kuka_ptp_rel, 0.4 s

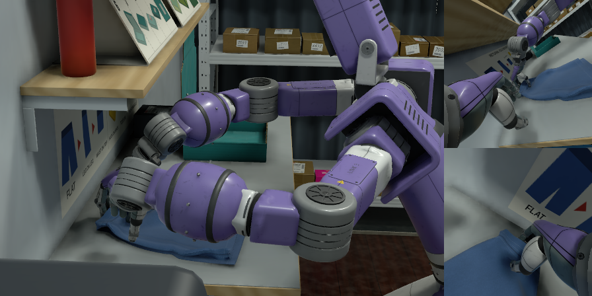R joints 124 -10 -94 57 -123 69 -111, 632 171 16, 0 0 -100, 99 11 0, 32, tips 15 26 123, 21 72 125, 4 74 125, -13 71 122. L joints 81 85 -40 90 136 -63 -67, 512 368 108, 24 -28 -93, -47 80 -36, 45, tips 15 -17 125, 21 -77 126, 4 -77 126, -13 -77 122. Torso joints 276. Base. Camera 10 1414 655, 28 -90 -33, -95 -30 1

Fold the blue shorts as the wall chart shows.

R: PTP_REL {A1 -0.01, A2 0.09, A3 -0.05, A4 0.28, A5 -0.08, A6 0.05, A7 0.21}
R: GRIP(0.0)
R: SET_thumb({thumb_x 0.6, thumb_y 8.7, thumb_z -2.4})
R: SET_index({index_x -0.1, index_y -7.4, index_z -1.8})
R: SET_middle({middle_x 0.0, middle_y -5.7, middle_z -1.4})
R: SET_ring({ring_x 0.0, ring_y -4.9, ring_z 0.0})
L: PTP_REL {A1 -0.04, A2 0.10, A3 0.00, A4 0.11, A5 0.07, A6 0.07, A7 -0.02}
L: GRIP(45.4)
